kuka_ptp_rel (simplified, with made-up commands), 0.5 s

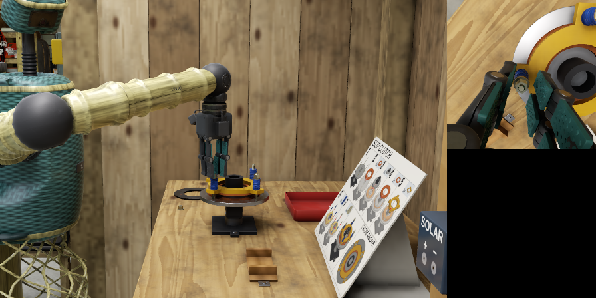R joints 112 54 84 112 -74 -96 -71, 661 -238 176, 0 0 -100, 77 64 0, 25. Torso joints 499. Base. Camera 881 -1688 512, -13 97 -19, 99 14 1

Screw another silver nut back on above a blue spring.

PTP_REL {A1 -2.35, A2 0.31, A3 2.98, A4 -0.06, A5 -0.49, A6 -1.23, A7 -49.65}
